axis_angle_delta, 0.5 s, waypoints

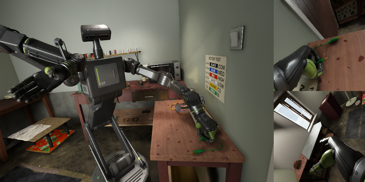R 409 -402 402, 89 -44 -13, -46 -84 -28, 96, tips 15 -12 123, 21 106 124, 4 106 125, -13 107 122, -28 104 102. L 664 167 -5, 1 -1 -100, -96 29 -1, 1, tips 18 -34 106, 19 -57 107, 7 -44 68, -10 -40 60, -21 -40 54. Base. Camera 908 -408 449, -76 59 -27, 64 76 -13

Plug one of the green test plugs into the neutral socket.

right position: 0.1 0.1 0.0; thumb: 0.0 0.0 0.0; index: 0.0 0.0 0.0
left position: 0.7 -1.5 -0.1; rotation: -0.87 0.19 0.45 18.8; gripper: 0.0; thumb: 0.0 0.0 0.0; index: 0.0 0.2 0.0; middle: 0.0 0.0 -0.1; ring: 0.0 -0.1 0.0; little: 0.0 -0.1 -0.1
base: 0.0 0.0 0.0
